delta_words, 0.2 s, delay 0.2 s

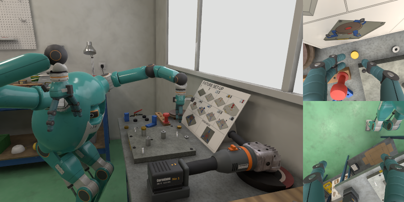R -326 248 667, 0 100 0, 26 0 97, 126, tips 0 -75 146, 12 74 147, -12 74 147. L 161 396 1058, -1 100 0, -4 0 -100, 38, tips 0 28 145, 12 -27 147, -12 -27 146. Base. Camera 455, 0 26 97, 100 1 0

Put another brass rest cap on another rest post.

R right 0 L down 3 tipaway 0 close 1t500500500i500500500m500500500 B500500500
